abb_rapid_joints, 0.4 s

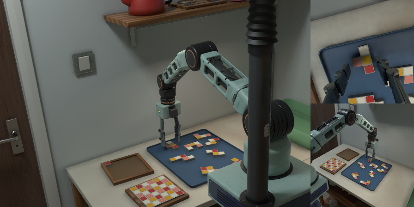R joints 3 66 -2 60 3 54 -7, 675 -43 47, 0 1 -100, 3 -100 -1, 60. Torso joints 413. Base. Camera -731 742 882, 82 -42 -38, -48 -87 -8
MoveAbsJ [2.9,65.9,-2.1,59.9,2.8,54.1,-6.9], vmax, fine, tool0;
g_MoveTo 60.5;
Set_torso [413.0];
Set_base [0.0,0.0,0.0];

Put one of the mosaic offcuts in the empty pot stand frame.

MoveAbsJ [2.9,67.5,-2.0,59.2,2.8,53.2,-6.9], vmax, fine, tool0;
Set_base [-0.2,0.0,0.0];
